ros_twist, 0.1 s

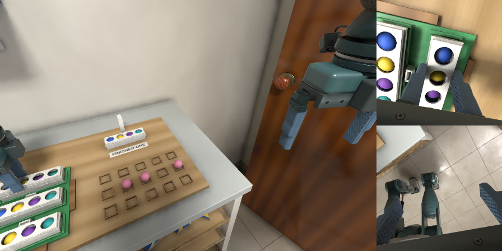R 323 -258 255, 0 0 -100, 0 -100 0, 110. L 461 387 64, 0 1 -100, 94 34 0, 36. Base. Camera 116 -10 450, 81 -10 -58, -12 -99 0

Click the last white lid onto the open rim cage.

right_twist: {linear: {x: 0.000, y: 0.000, z: 0.000}, angular: {x: 0.00, y: 0.00, z: 0.00}}
right_gripper: {position: 0.110}
left_twist: {linear: {x: -0.002, y: -0.001, z: -0.030}, angular: {x: 0.00, y: 0.00, z: 0.00}}
left_gripper: {position: 0.032}
cmd_vel: {linear: {x: 0.000, y: 0.000}, angular: {z: 0.00}}
